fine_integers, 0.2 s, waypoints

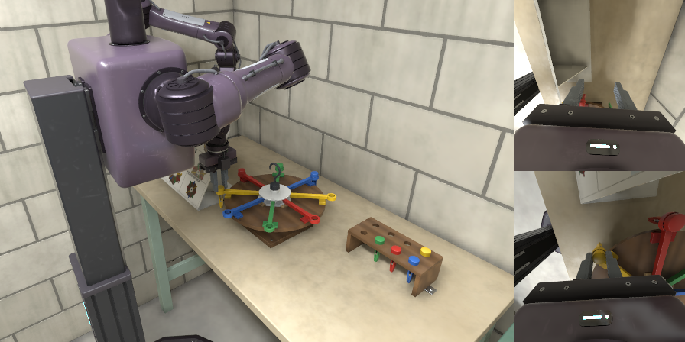R 295 113 133, 0 0 -100, 100 6 0, 24. L 472 339 271, 0 0 -100, 100 0 0, 56. Base. Camera -181 -817 743, 49 73 -47, 83 -56 -1
29545,11311,13268,21489,22895,32,2405,47156,33941,27096,22213,22165,17,5644,0,0,0

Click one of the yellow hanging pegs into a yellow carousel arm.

29603,11197,13397,21494,22906,-19,15,47350,34059,27014,22211,22164,8,5643,0,10,1
